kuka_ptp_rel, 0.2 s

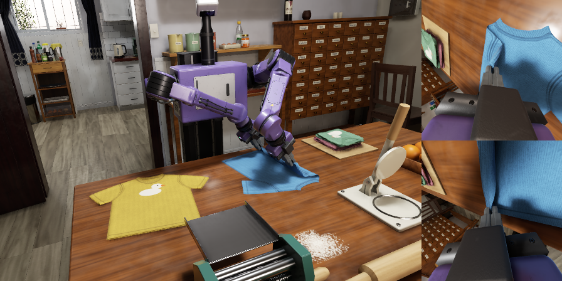R joints 104 13 64 117 85 34 -101, 304 129 34, -11 55 -83, 16 -81 -56, 5. L joints 113 -5 37 66 -24 -107 95, 545 128 59, -12 56 -82, 16 -81 -57, 4. Torso joints 643. Base. Camera 1381 -471 531, -88 31 -35, 35 94 -5

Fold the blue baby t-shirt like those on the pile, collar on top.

R: PTP_REL {A1 -1.60, A2 1.83, A3 -0.47, A4 0.56, A5 -0.56, A6 -2.52, A7 -0.48}
R: GRIP(7.2)
L: PTP_REL {A1 -4.05, A2 -3.73, A3 -1.88, A4 -5.87, A5 1.38, A6 -2.58, A7 0.72}
L: GRIP(6.4)
